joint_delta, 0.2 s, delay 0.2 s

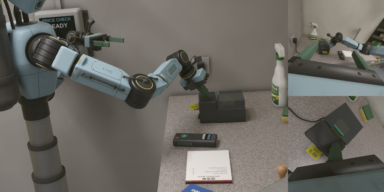R joints 51 33 -48 77 -153 76 7, 633 -309 117, 54 -20 -82, 29 -86 41, 0. L joints 17 13 -14 134 -120 63 -11, 404 27 346, 48 -88 -7, -87 -48 9, 110. Torso joints 434. Camera -461 -1576 747, 49 80 -34, 83 -55 -10

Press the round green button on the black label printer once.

R549512364578445566561500 L502499499498500501501500
